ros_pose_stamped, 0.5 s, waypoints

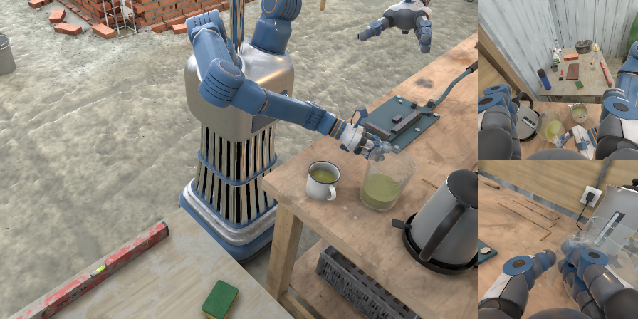R 638 -35 979, 91 36 -21, 41 -88 25, 3, tips 0 -14 115, 15 13 120, -16 10 120. L 582 -45 1303, 25 -92 -30, -96 -20 -18, 115, tips 0 72 116, 15 -71 117, -15 -71 117. Camera 943 -880 1701, -52 49 -70, 67 74 2
right_pose: {position: {x: 0.6385, y: -0.0355, z: 0.9791}, orientation: {x: -0.738, y: -0.244, z: -0.628, w: 0.040}}
right_gripper: {position: 0.0029}
right_thumb: {thumb_x: 0.0000, thumb_y: -0.0142, thumb_z: 0.1154}
right_index: {index_x: 0.0147, index_y: 0.0127, index_z: 0.1204}
right_middle: {middle_x: -0.0157, middle_y: 0.0099, middle_z: 0.1196}
left_pose: {position: {x: 0.5818, y: -0.0447, z: 1.3030}, orientation: {x: 0.591, y: -0.549, z: 0.502, w: 0.312}}
left_gripper: {position: 0.1146}
left_thumb: {thumb_x: 0.0000, thumb_y: 0.0720, thumb_z: 0.1156}
left_index: {index_x: 0.0152, index_y: -0.0707, index_z: 0.1173}
left_middle: {middle_x: -0.0152, middle_y: -0.0707, middle_z: 0.1173}

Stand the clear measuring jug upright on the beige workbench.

right_pose: {position: {x: 0.6378, y: -0.0358, z: 0.9773}, orientation: {x: -0.755, y: -0.212, z: -0.616, w: 0.082}}
right_gripper: {position: 0.0000}
right_thumb: {thumb_x: -0.0040, thumb_y: 0.0033, thumb_z: 0.1028}
right_index: {index_x: 0.0203, index_y: -0.0182, index_z: 0.0944}
right_middle: {middle_x: -0.0138, middle_y: 0.0025, middle_z: 0.1154}
left_pose: {position: {x: 0.5811, y: -0.0451, z: 1.3028}, orientation: {x: 0.591, y: -0.549, z: 0.502, w: 0.312}}
